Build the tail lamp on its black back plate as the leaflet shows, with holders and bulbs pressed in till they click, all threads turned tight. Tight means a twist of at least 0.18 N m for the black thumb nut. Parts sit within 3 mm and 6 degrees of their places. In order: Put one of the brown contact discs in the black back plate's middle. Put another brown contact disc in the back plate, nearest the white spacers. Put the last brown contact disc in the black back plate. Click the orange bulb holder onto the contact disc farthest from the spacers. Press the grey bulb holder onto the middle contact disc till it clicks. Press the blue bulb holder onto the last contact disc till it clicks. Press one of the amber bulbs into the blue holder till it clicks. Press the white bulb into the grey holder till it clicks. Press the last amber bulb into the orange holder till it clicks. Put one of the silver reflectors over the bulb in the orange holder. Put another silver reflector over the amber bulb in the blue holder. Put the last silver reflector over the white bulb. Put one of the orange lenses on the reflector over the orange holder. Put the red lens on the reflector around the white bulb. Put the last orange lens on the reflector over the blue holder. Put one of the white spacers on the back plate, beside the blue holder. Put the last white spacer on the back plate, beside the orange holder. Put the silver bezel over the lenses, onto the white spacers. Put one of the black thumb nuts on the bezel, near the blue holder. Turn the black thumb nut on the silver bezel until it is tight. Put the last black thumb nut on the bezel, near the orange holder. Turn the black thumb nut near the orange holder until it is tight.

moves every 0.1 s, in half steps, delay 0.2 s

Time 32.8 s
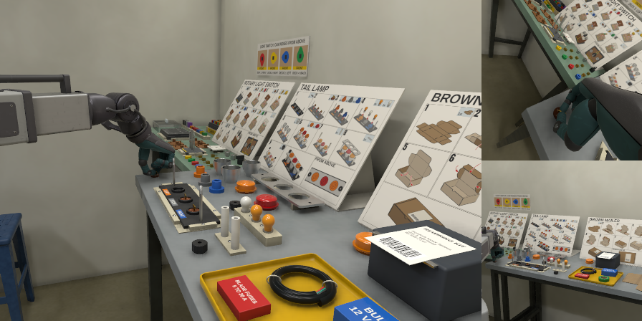C513 R445571494500600500562500579000t518539603i520552602m507533578r492529571l484530561e416521449

Rt501504498m500499496r500499496l500501499
R503496496
R502484495m500500497r500500497l500500499
R502470487501504502500
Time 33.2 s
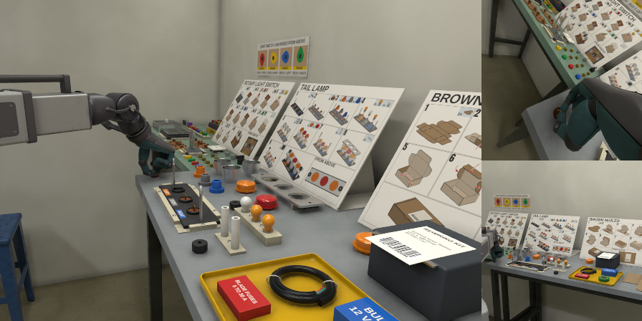C513 R445571494500600500562500579000t518539603i520552602m507532573r492528567l483531559e416520449

R502456461501514502500
R504446430500526500500
R508450412500534500500r500501498
R512458408500536500500
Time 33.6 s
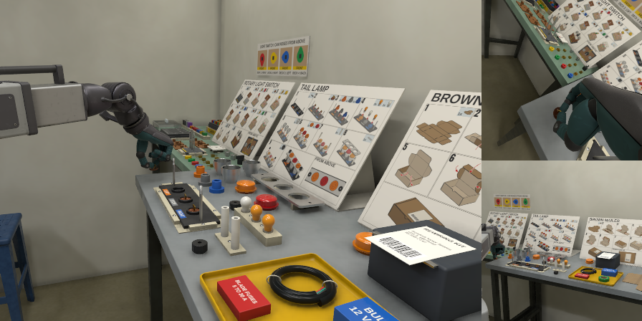C513 R445562486500600500570500572000t518539603i520552602m507532571r492528566l483531558e413513443

R523468411498538501500
R535478416498538501500
R554490426498538501500
R568506437498538501500
